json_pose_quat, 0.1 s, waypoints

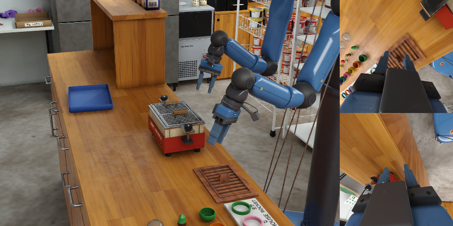R 475 -140 135, 30 6 -95, -90 34 -27, 42. L 625 344 142, 39 0 -92, -73 -61 -30, 42. Base. Camera 1182 1601 839, -28 -87 -40, -95 30 0
{"right": {"position": [0.475, -0.140, 0.135], "rotation": [0.142, -0.571, 0.806, -0.066], "gripper": 0.042}, "left": {"position": [0.625, 0.344, 0.142], "rotation": [0.085, -0.879, 0.435, -0.177], "gripper": 0.042}, "base": [0.000, 0.000, 0.000]}

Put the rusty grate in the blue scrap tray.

{"right": {"position": [0.401, -0.157, 0.101], "rotation": [0.142, -0.654, 0.737, -0.088]}, "left": {"position": [0.613, 0.378, 0.093], "rotation": [0.035, -0.954, 0.134, -0.264]}}
